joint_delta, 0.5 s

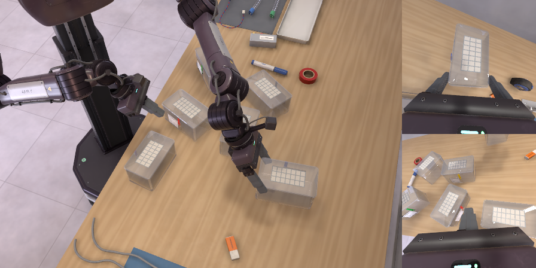R joints 20 20 -40 112 -62 -52 -107, 439 61 148, 36 52 -77, 70 -70 -14, 0. L joints 57 11 -43 45 -29 -63 -76, 764 194 138, 51 26 -82, 68 -70 20, 93. Torso joints 851. Camera 1125 -187 1032, -51 28 -81, 53 85 -4

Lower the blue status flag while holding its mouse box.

R580283493336346293776501 L399512579723471248649485
